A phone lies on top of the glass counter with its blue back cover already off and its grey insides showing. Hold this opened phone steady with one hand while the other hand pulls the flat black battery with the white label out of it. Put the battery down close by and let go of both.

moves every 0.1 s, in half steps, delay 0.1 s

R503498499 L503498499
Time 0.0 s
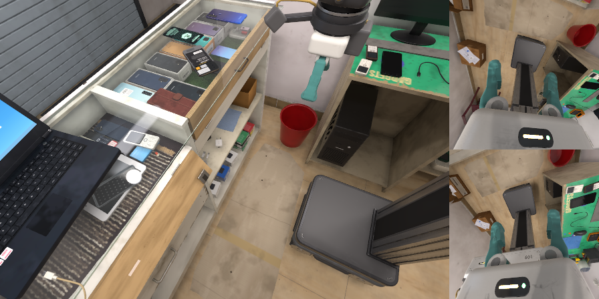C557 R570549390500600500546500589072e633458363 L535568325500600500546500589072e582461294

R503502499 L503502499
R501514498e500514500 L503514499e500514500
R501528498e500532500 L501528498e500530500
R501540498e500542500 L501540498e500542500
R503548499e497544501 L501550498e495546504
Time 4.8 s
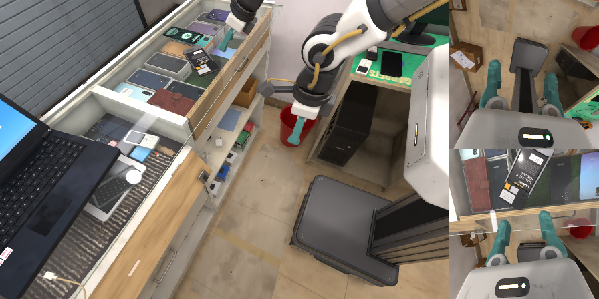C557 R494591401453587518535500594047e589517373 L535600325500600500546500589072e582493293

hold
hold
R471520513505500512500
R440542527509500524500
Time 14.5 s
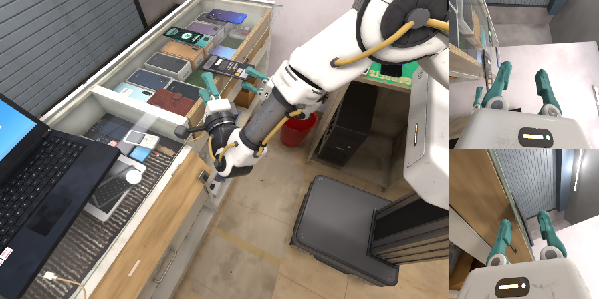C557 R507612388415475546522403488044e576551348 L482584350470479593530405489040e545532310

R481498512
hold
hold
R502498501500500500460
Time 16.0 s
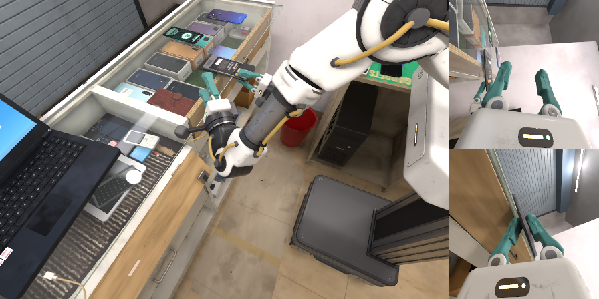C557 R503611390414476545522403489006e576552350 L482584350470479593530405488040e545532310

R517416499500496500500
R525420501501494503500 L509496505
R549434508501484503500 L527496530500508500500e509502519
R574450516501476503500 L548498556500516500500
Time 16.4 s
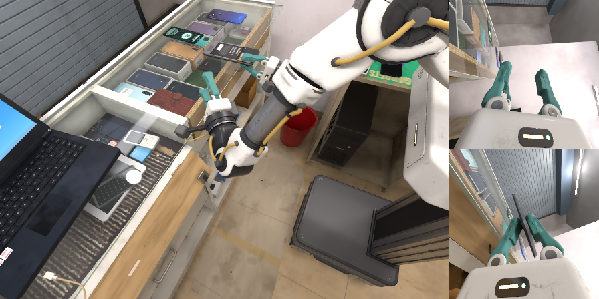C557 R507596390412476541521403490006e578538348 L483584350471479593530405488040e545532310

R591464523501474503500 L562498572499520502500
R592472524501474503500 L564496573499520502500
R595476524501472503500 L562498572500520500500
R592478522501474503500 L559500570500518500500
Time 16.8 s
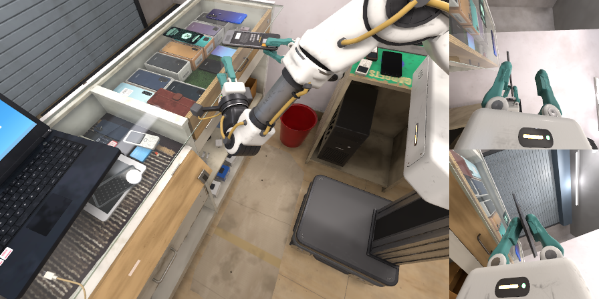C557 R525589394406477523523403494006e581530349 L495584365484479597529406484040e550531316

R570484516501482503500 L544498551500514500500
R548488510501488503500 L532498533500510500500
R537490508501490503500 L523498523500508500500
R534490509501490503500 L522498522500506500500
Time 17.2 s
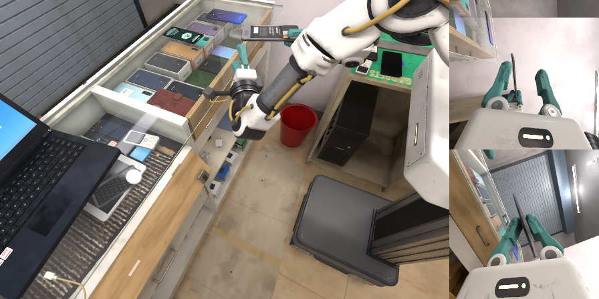C557 R538587396404476511524403497006e581530353 L503584375493479598527406482040e553530319

R539508513498494496500e485566442 L521498524500506500500
R532498509500494500500e491626374 L527498530500508500500
R514482496503494506500e502602394 L542498543500514500500
R502482492e507542457 L548496549500516500500
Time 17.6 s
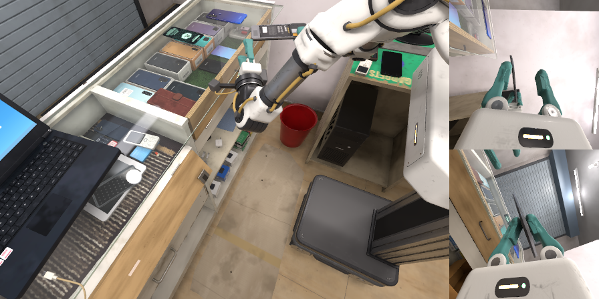C557 R545587398403477505523403499006e579543342 L508584381499479598526405480040e554530321

R501494498501500503500e502510492 L532498535
R502498501e500502500
hold
hold
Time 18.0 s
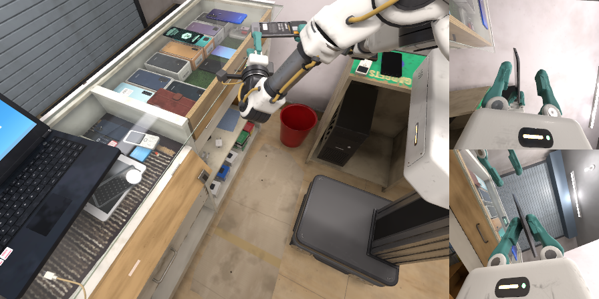C557 R545586398403476505524403498006e579548336 L514584387504479598525405479040e557530324

hold
hold
L501498498
R502496497
R502496497 L502498497
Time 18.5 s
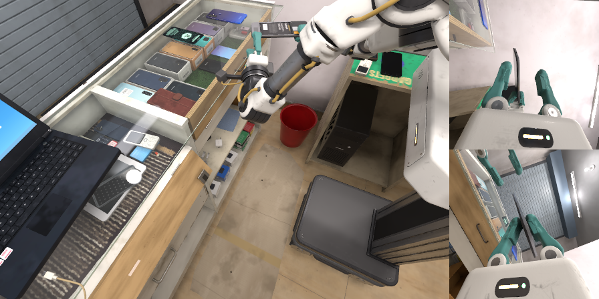C557 R545586398403476505524403498006e579548336 L513584387504479598525405479040e556530324

hold
hold
L502500529
L503502558e508522521
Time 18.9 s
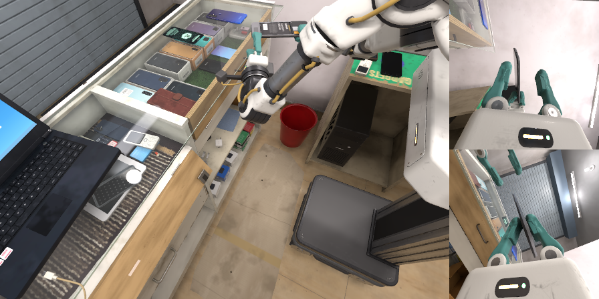C557 R545585398403476505524403498006e580548336 L513584387504479598525405479040e556530324

L507504571e507524520
L505502570e499520509
L505504563e492524505
L503506553e492524502
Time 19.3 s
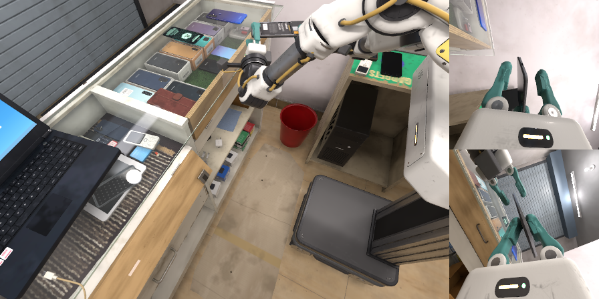C557 R545585398403476505524403498006e580548336 L514584402505479598525406478040e557534327

L505510535e490522501
L503512518e489518498
L504514505499500502500e490514497
L506512501500500504500e490512494
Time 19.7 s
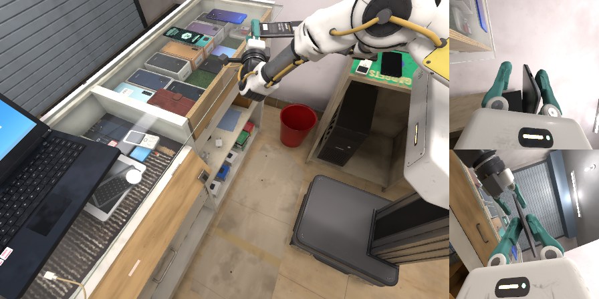C557 R545586398403476505524403498006e580548336 L515587409505479598525406478040e556539327

L510508499e491506492
L515504497e496500495
L518502497e499496497
L518500497
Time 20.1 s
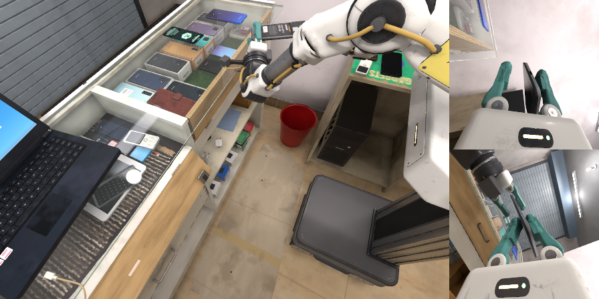C557 R545586398403477505523403498006e580548336 L516589408505479598526406479040e554539326

L517500499
L519500500
R498496499500500504500 L519500500
L522500499501500498500
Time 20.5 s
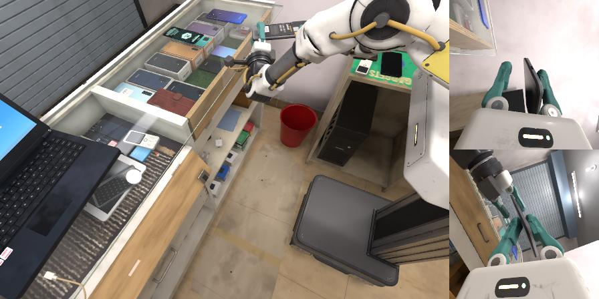C557 R546586398403477505523403499006e580548336 L519589408505479598526406479040e554538326

L519502500500502493500
L519502500500502488500
L516502500499502486500
L516502500499502486500
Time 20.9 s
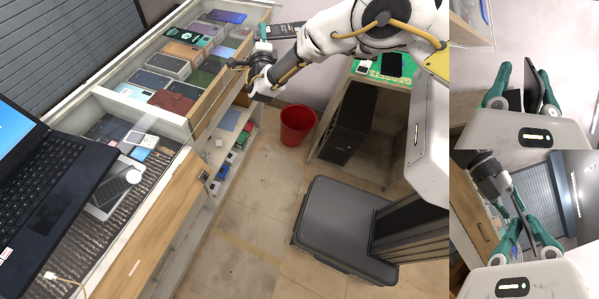C557 R546586398403476505524403499006e579548336 L520589408504480598519404479040e555537326

R488494500 L514500499501502491500
L513500501
L513500501
hold
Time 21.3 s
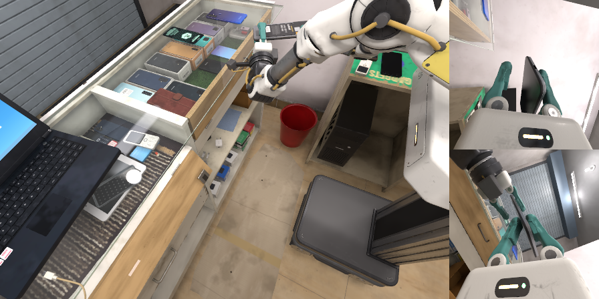C557 R546586398403476505524403499006e579548336 L520589408505480598513403479040e554537325

hold
L509498501502500497500
L506498501501500491500
L507496500500502484500
L510494499500504477500
L512492500499506474500
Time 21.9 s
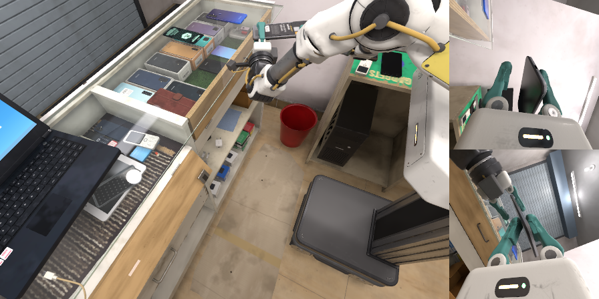C557 R546586398403476505524403499006e579548336 L520589408505479598506402479040e554537325

L512490500499506474500
L512486500501504475500
L512484500500504477500
L512482500501504479500
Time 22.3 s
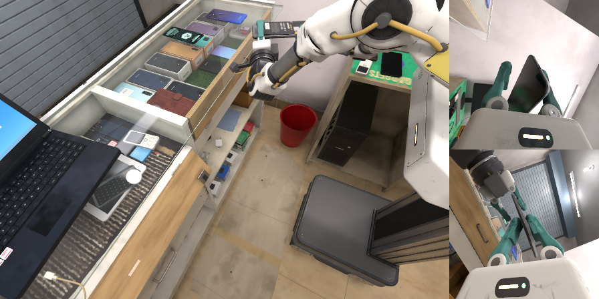C557 R545586398403475505525403499006e579548336 L521587408505479598486403480040e553536324

L513482498500504481500
L509482496500500488500
L506484494500494493500
L502488489501486498500
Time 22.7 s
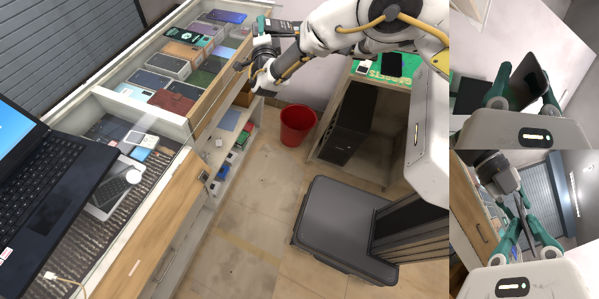C557 R545586398403475505525403499006e579548336 L522584408504479598473406481040e554532322

L499494486500478500500
L497496482501474503500
L495498481499474506500
L489500487499480513500
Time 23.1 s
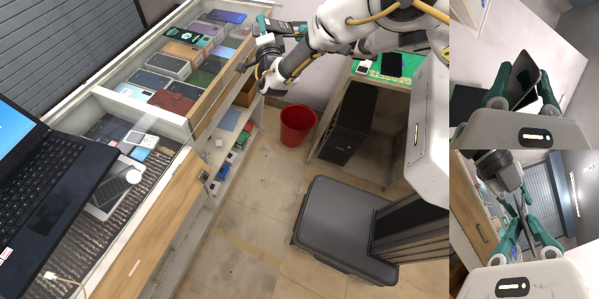C557 R545586398403475505525403499006e579548336 L521583406491480597474406478040e555528321

L486502492496486519500
L496504491484492519500
L512504488470496515500
L522502490464500514500
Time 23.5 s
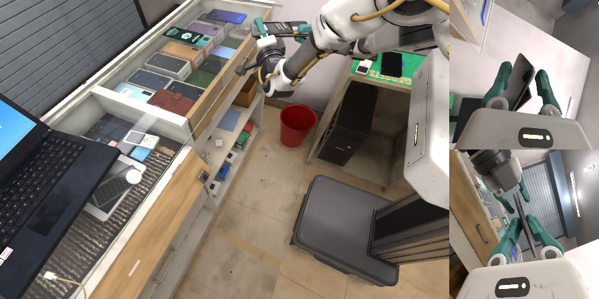C557 R545585398403475505525403499006e579548336 L518584403483483597487403481040e556526321

L524504491463500511500e539454497
L521508492467500508500
L516510493474500508500
L508512495485500505500
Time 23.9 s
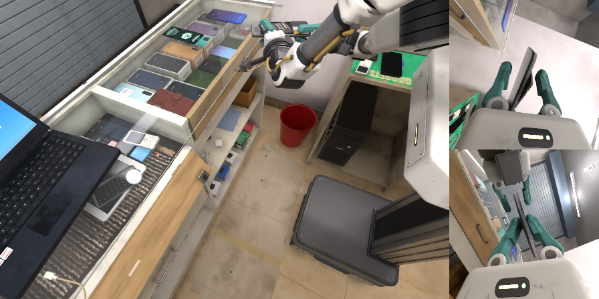C557 R545585398403475505525403499006e579548336 L523585401483506598496400505040e563517319

L504514498
L503518499
L503516499
L501510494
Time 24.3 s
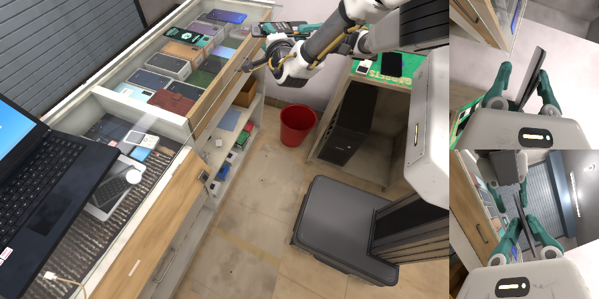C557 R545586398403476505524403499006e579548336 L524588401483512598498401512040e564516320

L503504488
L502500485
L502498485
L502498485
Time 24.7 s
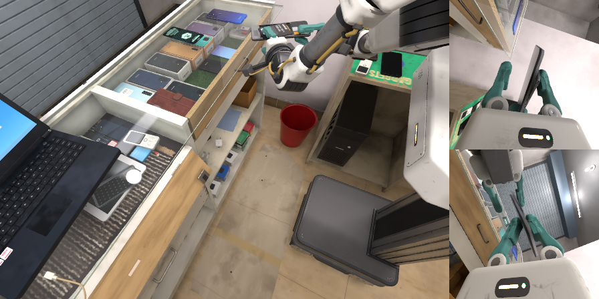C557 R545586398403476505524403499006e579548336 L524590399483512598498401512040e563517320

L502500485
L501500487
L501496487
L501490491
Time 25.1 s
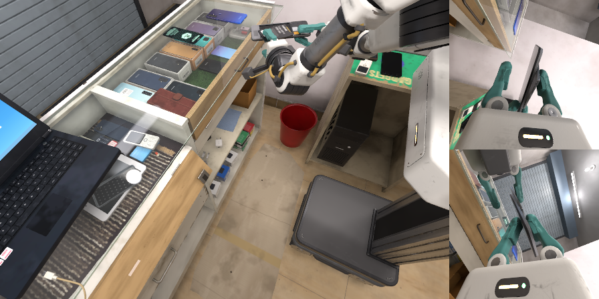C557 R545586398403476505524403499006e579548336 L524590397482512598498401512041e563516319

L501482494500500500492
L502478492504496500500
L505476487511494502500
L506478482516492505500
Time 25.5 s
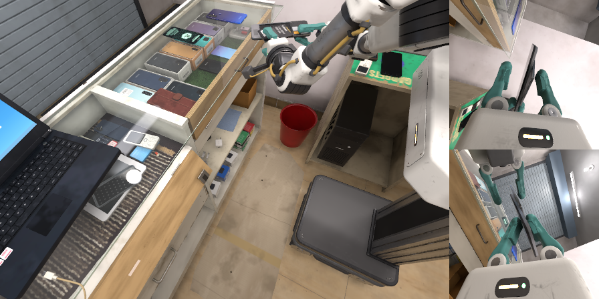C557 R545585398403475505525403499006e579548336 L523587395481511598498401511040e564514317

L505482480518490506500
L504488486512492503500
L501494494
hold
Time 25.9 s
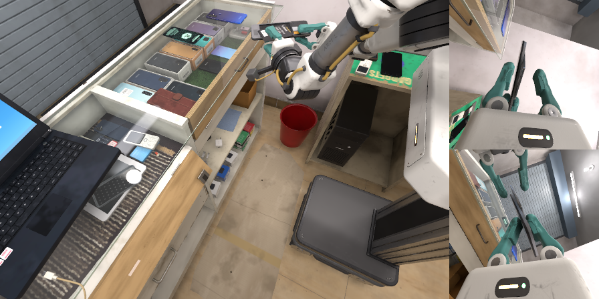C557 R545585398403475505525403499006e579548336 L524584391475501597500400501032e564513316

hold
L502502501
L501504503500502500468
L499504502
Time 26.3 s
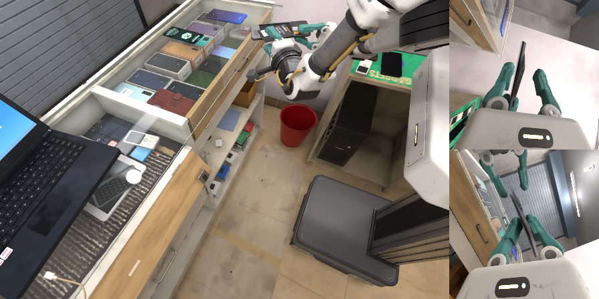C557 R545585398403475505525403499006e579548336 L524584392475500597500400500032e564514316

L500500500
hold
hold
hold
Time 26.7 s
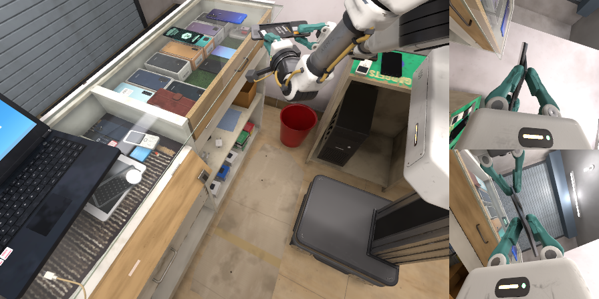C557 R545585398403475505525403499006e579548336 L524585392476500597500400500002e563514317

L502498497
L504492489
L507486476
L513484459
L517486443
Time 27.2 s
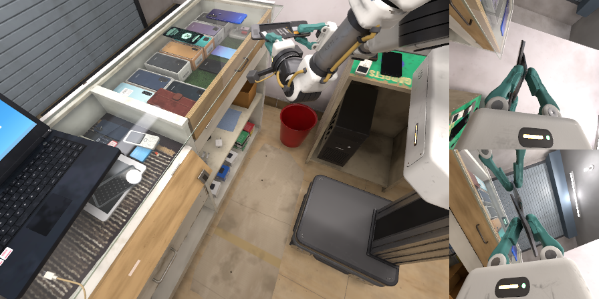C557 R545585398403475505525403499006e579548336 L524583389476501597499400500004e564513315

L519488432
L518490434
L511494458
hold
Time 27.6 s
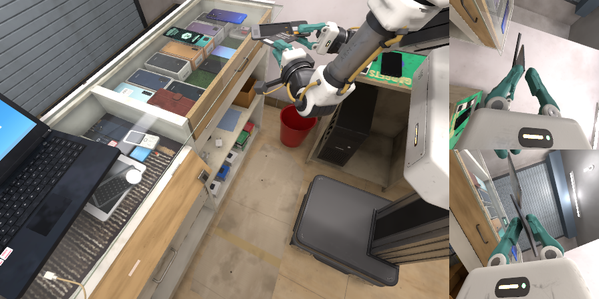C557 R545585398403475505525403499006e579548336 L528581375476501597499400500005e565508310

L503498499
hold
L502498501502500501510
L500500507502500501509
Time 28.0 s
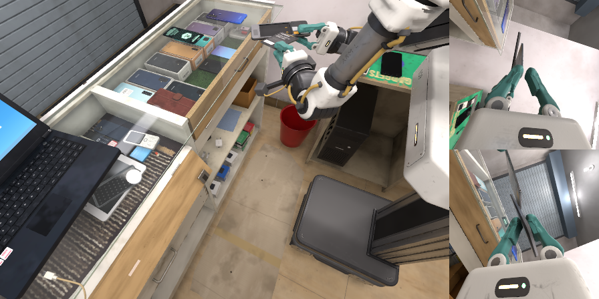C557 R545585398403475505525403499006e579548336 L528581375476500597500400500000e565508309

L497502517
L496502526
L494502529
L493500531
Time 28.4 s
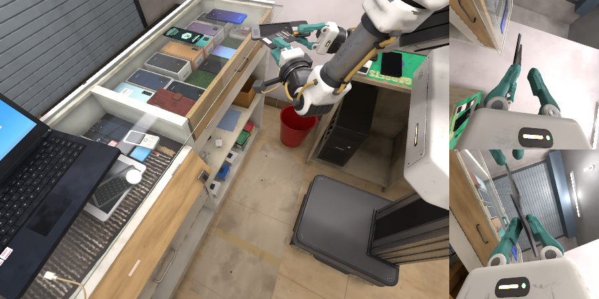C557 R545585398403475505525403499006e579548336 L527582379476499597500400499013e564509311

L493500531e501508517
L496500526
L498498520
L498498511
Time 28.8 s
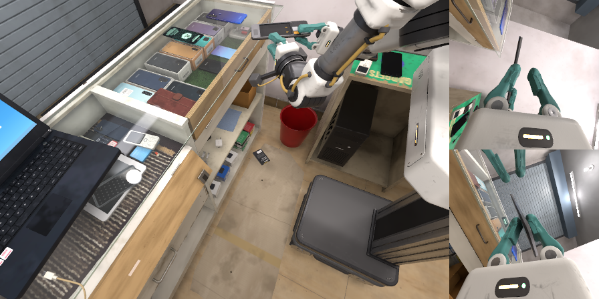C557 R545585398403475505525403499006e579548336 L525582385476499597500400499013e564511314

L501498503
hold
hold
Re503514488
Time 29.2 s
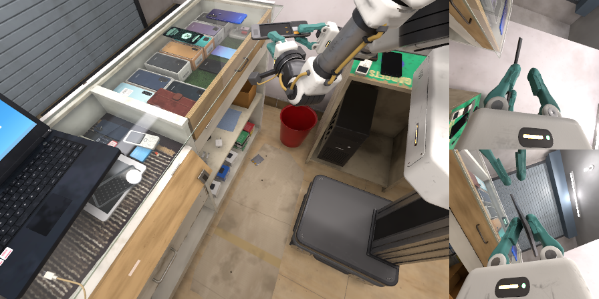C557 R545585398403475505525403499006e579548336 L525582386476500597500400499013e564511314

Re509542468
Re517564452
Re523570449
Re529576455
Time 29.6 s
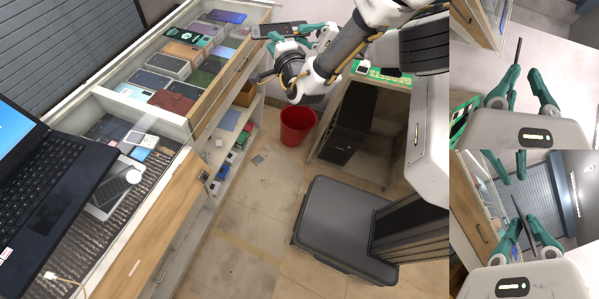C557 R545585398403476505524403499006e581555330 L525582386476500597500400500013e564511314

Re535578456
R486498504499504497500e532558465 L507498481494506503540
R459498515499510495500e516518481 L518500446483516509540
R437500521498516492500e501486494 L524502419477522512540
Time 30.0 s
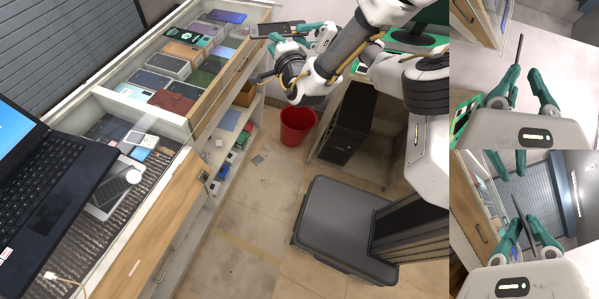C557 R542585399403477506523403499006e588570321 L526582384479502598501400503013e565511314

R427498524497518489500e497478498 L527502411474524513540
R426498526498518487500 L527504411473526514540
R431498527498518487500 L524506412473526514524
R431498527497518489500 L518508418473528514500
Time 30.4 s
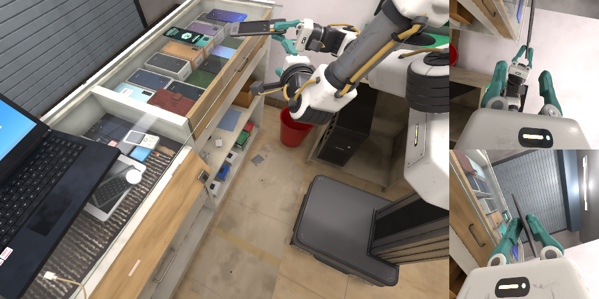C557 R527585404403484518516401498006e587567321 L531583365494519598513403520053e568504306

R431498527497518489500 L510510432474526513500
R429498526497518489500 L505514445473526514500
R428498527498518487500 L503514455473526514500
R429498526497516489500 L502514462473526514500
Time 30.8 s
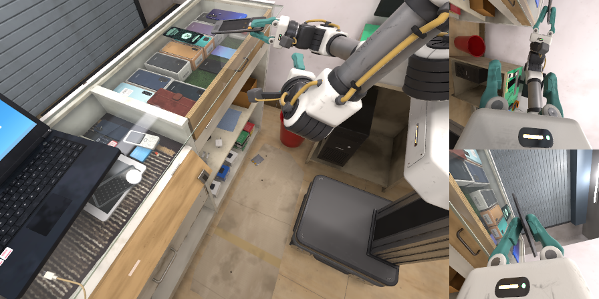C557 R512586410405492530508400499006e585563324 L532586352509537593527410533072e570500300

R431498527497516489500 L499514462473526514500
R435500520496518486500 L495514465473526514500
R437500509496520486500 L495514465472526512500
R446500494495520488500 L494516464472526512500
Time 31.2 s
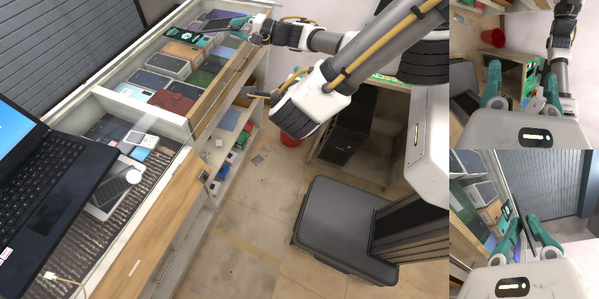C557 R497586415409502542499400501006e582559329 L531589344520555581543421543072e571499299

R459502476493520489500 L494516464473526514500
R468506465491522488500 L494516464473524514500
R471506459491522488500 L494514464473524514500
R472508458491522488500 L494514464473524514500
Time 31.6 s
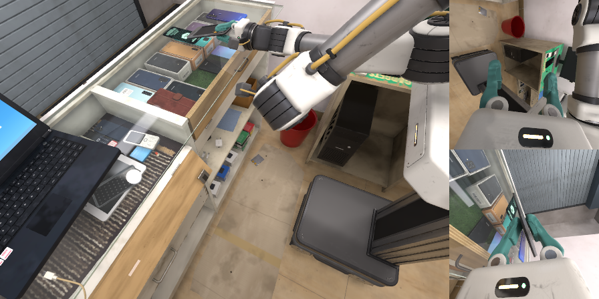C557 R488588410417512555491401508006e582557328 L529592336527571565558434548072e571500300

R470508457491522488500 L491516464473526514500
R474512461493522489500 L491516464474526513500
R477516468494518490500 L493514465474524513500
R482520480495512492500 L493514465473524514500
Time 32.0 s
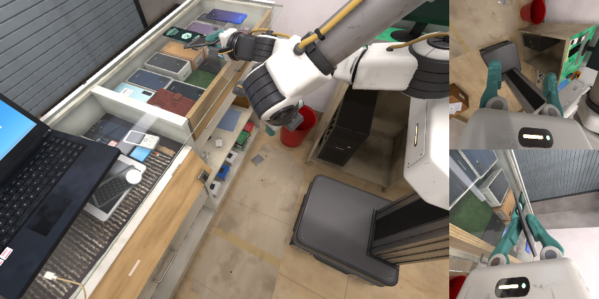C557 R481590401429522566484403516006e584563326 L527596329530584545573450547072e571500302

R488522493 L492514463473524514500
R492524505 L491514464473524514500
R496524507 L493514465474524513500
R499520506496500495500 L493514465474526513500
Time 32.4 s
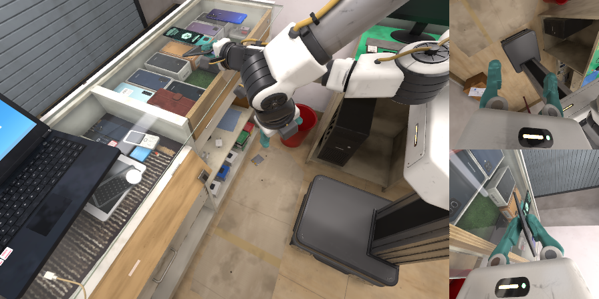C557 R478596400432525569482403518006e583569329 L524599321526594523585466541072e572501304

R502516504488500488500 L492514463473526514500
R505512499484500484500 L491512464475524515500e509510531
R506512497481500482500 L491512464473524514500e513514540
R506512497480500479500 L491512464473524514500e514518543
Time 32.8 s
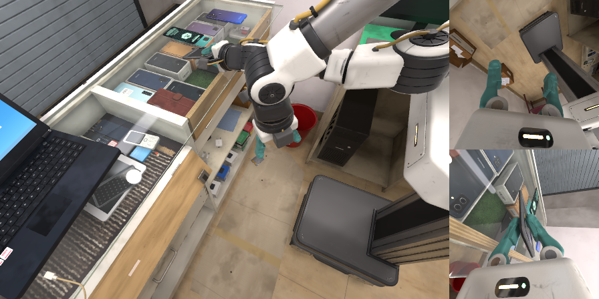C557 R478600400435536566474407526006e581565331 L522602313519598501594482529072e573502309

R506512497480500479500 L491514464473524514500e515518541
R506508497484500484540 L489512463473524514500e516522544
R505502499489500491540 L489512463473526514500e517524545
R503500499495500497540 L493508473479520511500e514522536
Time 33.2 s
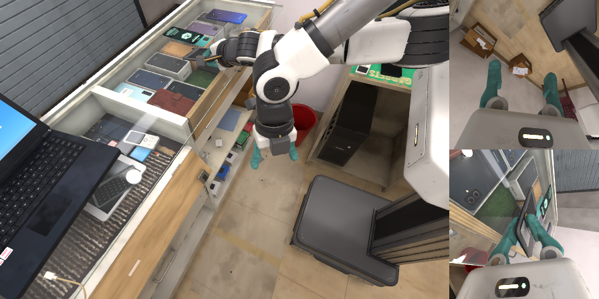C557 R479602399440551561464414536006e579555335 L519605305507598480599496514072e577505317

R503500499498500499540
R502500501498500499540 L502500497
R502496501497500501540
R503496499499500502522
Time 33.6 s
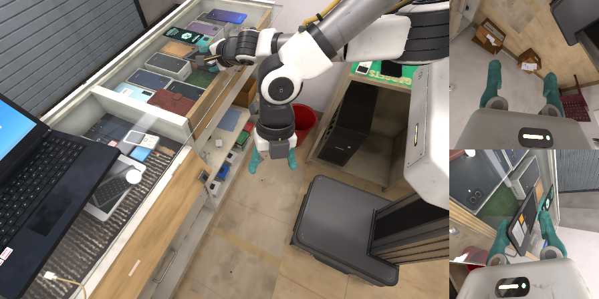C557 R479602399440553561463415537052e579554336 L518606303502596473600500507072e579508321

R504496500500500500500
hold
hold
hold
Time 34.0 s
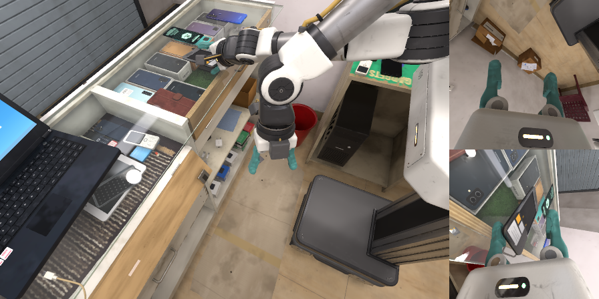C557 R479602399440553560463415537068e579554336 L518607303502596473600500508072e579508321

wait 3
L503498502
hold
L502498501
hold
R503500499498500499500
R503502499492500493500
R505504499486500485500
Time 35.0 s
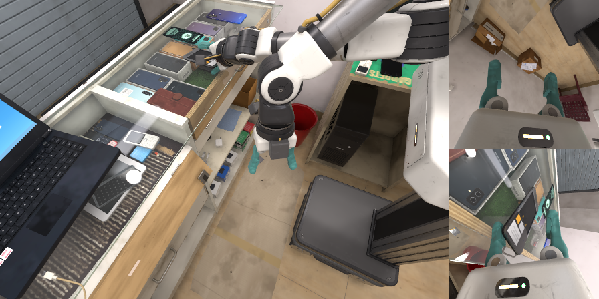C557 R479602399440553560463415538068e579554336 L518607303502596473600500508072e579508321

R506504497482500480500
R509504493479500481500
R514504488481500482500
R519504483482500483500
